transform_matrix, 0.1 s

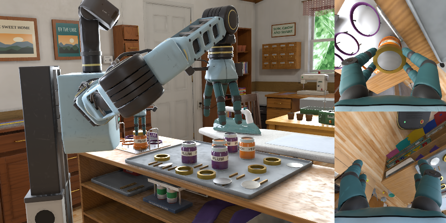R 368 -329 315, 0 0 -100, 0 100 0, 112, tips 19 -66 131, 19 66 131, -19 66 131, -19 -66 131. L 240 609 101, 0 0 -100, -11 -99 0, 49, tips 20 30 130, 19 -35 131, -19 -39 131, -19 36 131. Base. Camera 112 -1116 445, 15 98 -14, 99 -16 -4
right matrix: -1.000 0.000 0.000 0.368 0.000 1.000 0.000 -0.329 0.000 0.000 -1.000 0.315; gripper: 0.112; thumb: 0.019 -0.066 0.131; index: 0.019 0.066 0.131; middle: -0.019 0.066 0.131; ring: -0.019 -0.066 0.131
left matrix: 0.994 -0.110 0.001 0.240 -0.110 -0.994 0.001 0.609 0.001 -0.001 -1.000 0.101; gripper: 0.049; thumb: 0.020 0.030 0.130; index: 0.019 -0.035 0.131; middle: -0.019 -0.039 0.131; ring: -0.019 0.036 0.131
base: 0.000 0.000 0.000

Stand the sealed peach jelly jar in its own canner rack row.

right matrix: -1.000 0.000 -0.001 0.368 0.000 1.000 0.001 -0.330 0.001 0.001 -1.000 0.315
left matrix: 0.994 -0.109 0.000 0.241 -0.109 -0.994 0.002 0.609 -0.001 -0.001 -1.000 0.102; gripper: 0.030; thumb: 0.020 0.028 0.129; index: 0.019 -0.030 0.130; middle: -0.019 -0.033 0.131; ring: -0.019 0.031 0.130
